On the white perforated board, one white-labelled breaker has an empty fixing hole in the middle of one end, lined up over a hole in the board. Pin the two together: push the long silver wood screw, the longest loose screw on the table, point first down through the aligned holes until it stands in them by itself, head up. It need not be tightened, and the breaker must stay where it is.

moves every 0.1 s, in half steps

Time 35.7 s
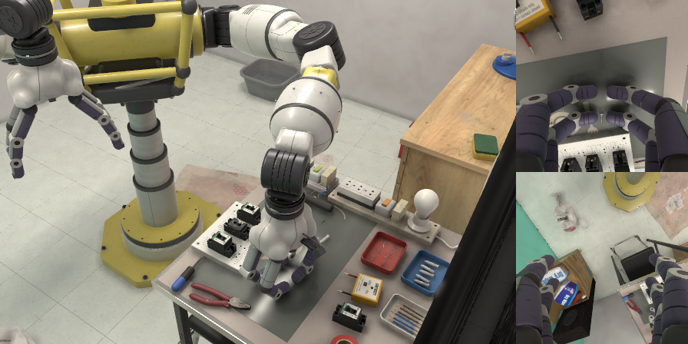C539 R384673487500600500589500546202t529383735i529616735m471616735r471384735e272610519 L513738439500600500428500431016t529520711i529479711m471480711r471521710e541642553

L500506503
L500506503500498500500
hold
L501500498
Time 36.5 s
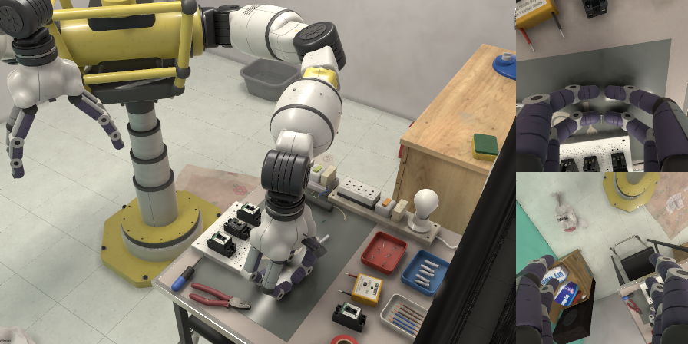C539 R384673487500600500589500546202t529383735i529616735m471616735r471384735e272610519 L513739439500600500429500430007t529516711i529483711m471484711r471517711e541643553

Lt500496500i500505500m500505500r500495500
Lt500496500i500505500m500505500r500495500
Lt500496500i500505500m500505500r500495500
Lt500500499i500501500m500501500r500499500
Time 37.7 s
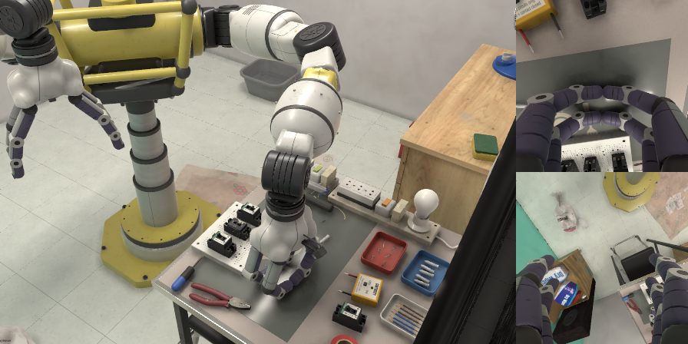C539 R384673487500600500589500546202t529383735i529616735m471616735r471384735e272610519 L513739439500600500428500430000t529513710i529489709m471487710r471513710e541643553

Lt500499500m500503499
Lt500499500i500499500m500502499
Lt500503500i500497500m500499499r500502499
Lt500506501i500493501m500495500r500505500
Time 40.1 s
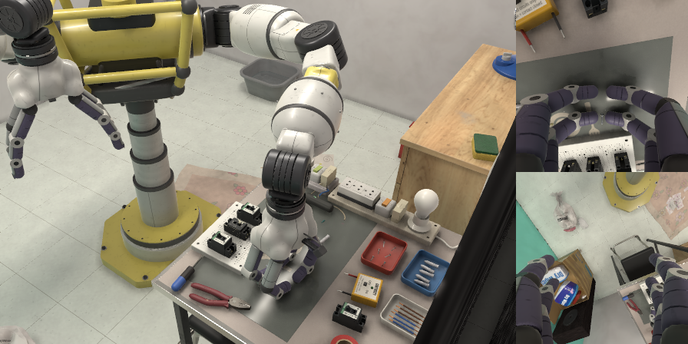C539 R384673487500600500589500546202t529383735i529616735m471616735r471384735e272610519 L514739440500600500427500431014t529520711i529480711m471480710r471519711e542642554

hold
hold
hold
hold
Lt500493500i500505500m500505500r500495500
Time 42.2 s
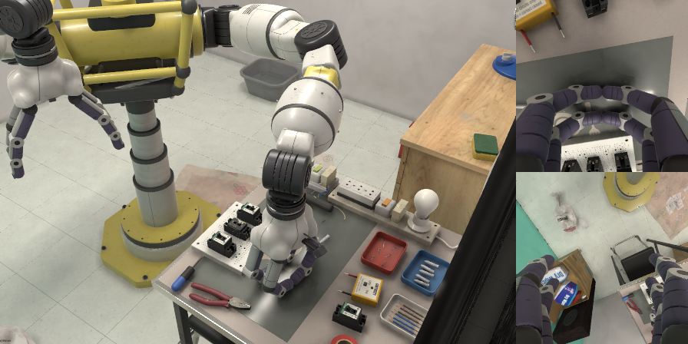C539 R384673487500600500589500546202t529383735i529616735m471616735r471384735e272610519 L514739440500600500427500431000t529511710i529488710m471487710r471513710e542642554

L500490500
L500484500
L500480500
L500478500
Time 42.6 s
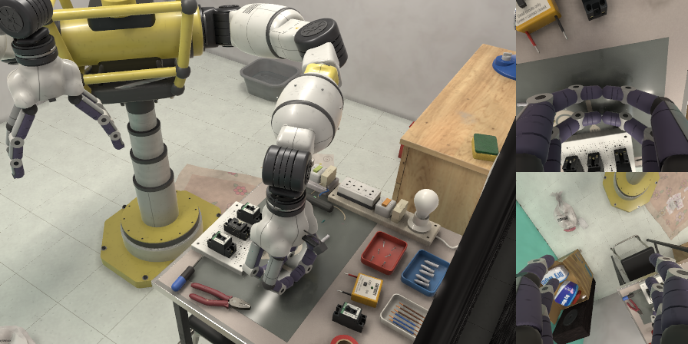C539 R384673487500600500589500546202t529383735i529616735m471616735r471384735e272610519 L514736440500600500427500431000t529511710i529488710m471487710r471513710e542640554

L500478500
L500478500
L498484499
hold
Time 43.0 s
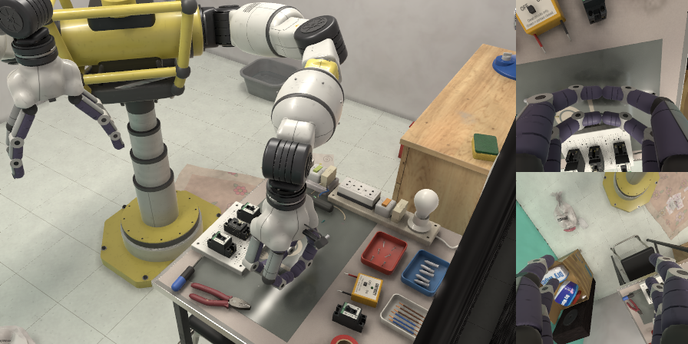C539 R384673487500600500589500546202t529383735i529616735m471616735r471384735e272610519 L514732440500600500427500431000t529511710i529488710m471487710r471513710e542639554

L500498500
hold
hold
hold
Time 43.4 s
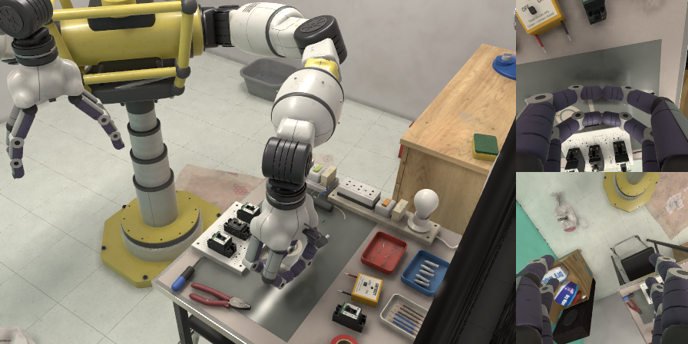C539 R384673487500600500589500546202t529383735i529616735m471616735r471384735e272610519 L514732440500600500427500431000t529511710i529488710m471487710r471513710e542639554

hold
L500478500i500501500
L499454502
L489432507492498494500t500501500
L478434516485498486500t500501500
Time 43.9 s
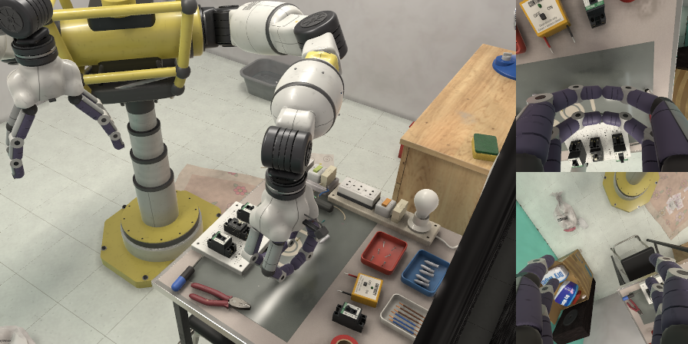C539 R384673487500600500589500546202t529383735i529616735m471616735r471384735e272610519 L513724440501600498428500431000t529512710i529488710m471487710r471513710e542634556

L467446523479498478500t500499500m500501499
L461460528474496475500t500499500e514422544
L458470531472496473500e505426539
L457474532472496473500
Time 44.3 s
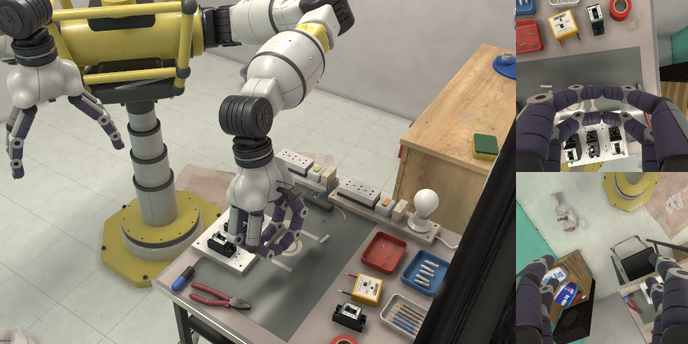C539 R384673487500600500589500546202t529383735i529616735m471616735r471384735e272610519 L506714445519596480430499429000t529512710i529488710m471487710r471512710e545619565

L458478531474496475500
L459482529476496476500
L458482528476496476500
L457484530475496473500
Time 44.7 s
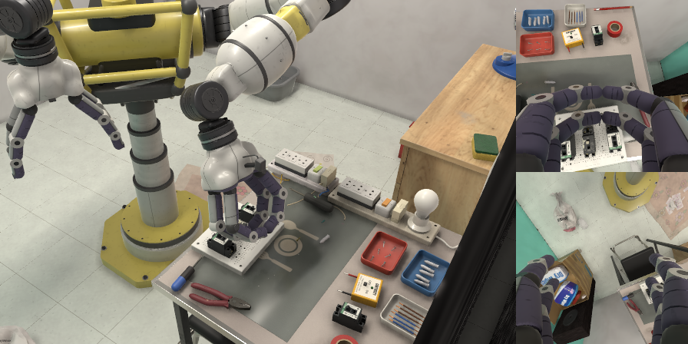C539 R384673487500600500589500546202t529383735i529616735m471616735r471384735e272610519 L499709450537585462432497427000t529512710i529488710m471487710r471512710e541607569

L457486530474496472500
L459488529474496472500
L461488528475496473500
L459490526475494473500e441502465
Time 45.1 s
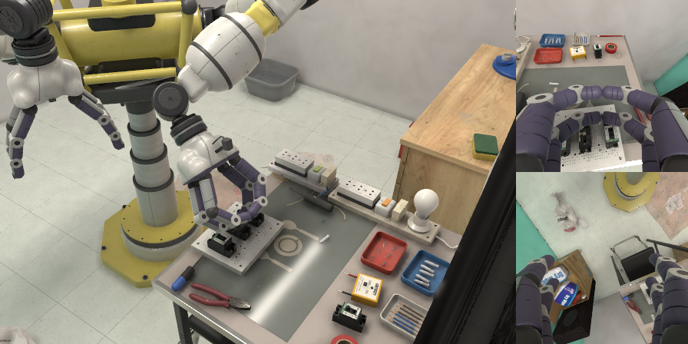C539 R384673487500600500589500546202t529383735i529616735m471616735r471384735e273610519 L491706456553566447433495426000t529512710i529488710m471487710r471512710e529599567

L459490526475494473500e436512458
L459496526474494472500e418508456
L460492525475494470500
L460494525475494470500e380494462
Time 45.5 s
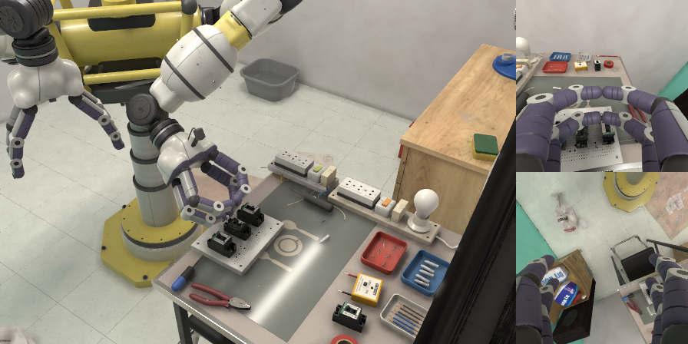C539 R384673487500600500589500546202t529383735i529616735m471616735r471384735e273610519 L483702461565543438434493425000t529512710i529488710m471487710r471512710e514600559

L463500522474492472500e371500463
R500500500 L461502520472492471500
L460508519473492469500
L461514518475494470500i500500499
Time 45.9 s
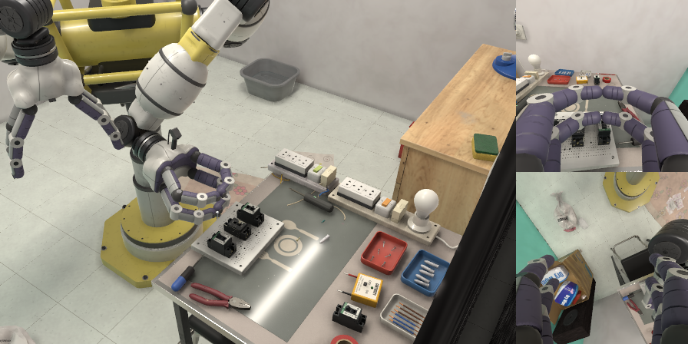C539 R384673487500600500589500546202t529383735i529616735m471616735r471384735e273610519 L476701465574517434435490425000t529512710i529488710m471487710r471512710e490603551

L468532505480494480500i500500499
L478550493487496487500i500501500
L491554485i500501500
L494540488
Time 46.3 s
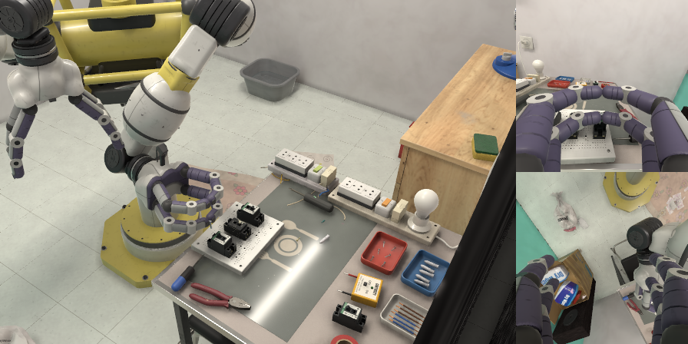C539 R384673486500600500589500546202t529383735i529616735m471616735r471384735e273610519 L471709465576502435436489424000t529512710i529488710m471487710r471512710e476615544

L498520493
hold
hold
hold
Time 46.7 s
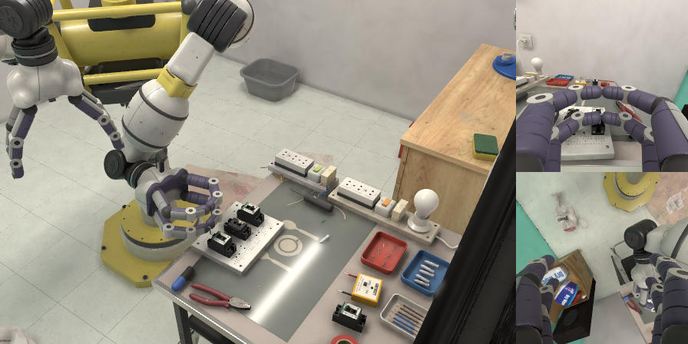C539 R384673487500600500589500546202t529383735i529616735m471616735r471384735e273610519 L470712464576502435436489424000t529512710i529488710m471487710r471512710e475618543

L501504498501496498500
L501510498501492498500
L500514497501490498500e496524489
L501514498501490498500e505532486
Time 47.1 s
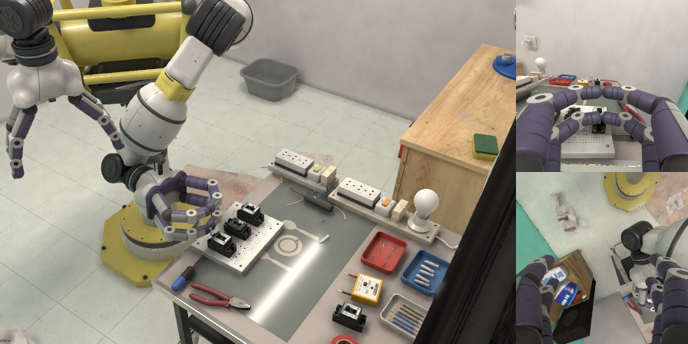C539 R384673487500600500589500546202t529383735i529616735m471616735r471384735e273610519 L470713464579502439439490421000t529512710i529488710m471487710r471512710e474621542

L504516498500492500500
L504516498500496500500
L500512500
L500508500500500500500
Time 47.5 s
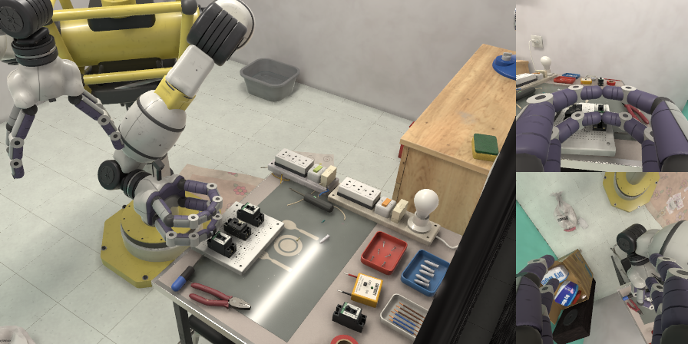C539 R384673487500600500589500546202t529383735i529616735m471616735r471384735e273610519 L471716464582502442443491419000t529512710i529488710m471487710r471512710e474625540

hold
hold
L500500500
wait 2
L497502500
